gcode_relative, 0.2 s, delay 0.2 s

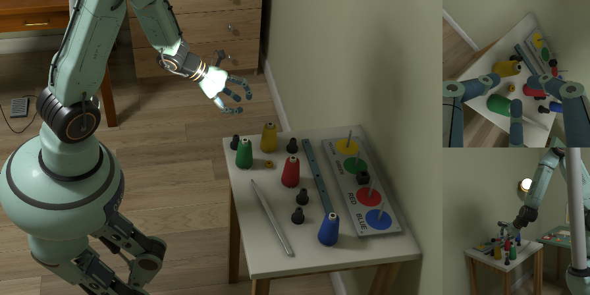R 348 288 176, 73 16 -66, 52 -77 38, 39, tips 0 -33 146, 21 13 145, -22 13 145. Base. Camera 537 -908 1198, -14 69 -71, 98 21 0

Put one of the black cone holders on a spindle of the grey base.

G91 G1 X0.2 Y0.0 Z-9.5 A0.0 B0.0 C0.0 S27.7
M100 (thumb) 0.0 1.7 -1.3
M100 (index) -5.1 -2.5 -1.8
M100 (middle) 5.1 -2.5 -1.8
